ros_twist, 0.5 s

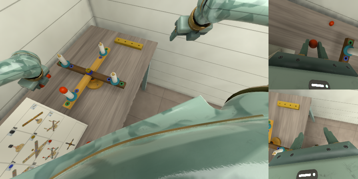R 412 -380 317, 47 -17 -86, -35 -94 -1, 68. L 542 299 164, 32 39 -86, 77 -64 0, 28. Base. Camera 100 -25 637, 43 -18 -89, -39 -92 0

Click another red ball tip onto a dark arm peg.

right_twist: {linear: {x: 0.000, y: 0.000, z: 0.000}, angular: {x: 0.00, y: 0.00, z: 0.00}}
right_gripper: {position: 0.068}
left_twist: {linear: {x: 0.006, y: -0.148, z: 0.026}, angular: {x: 0.00, y: -0.01, z: -0.72}}
left_gripper: {position: 0.000}
cmd_vel: {linear: {x: 0.000, y: 0.000}, angular: {z: 0.000}}
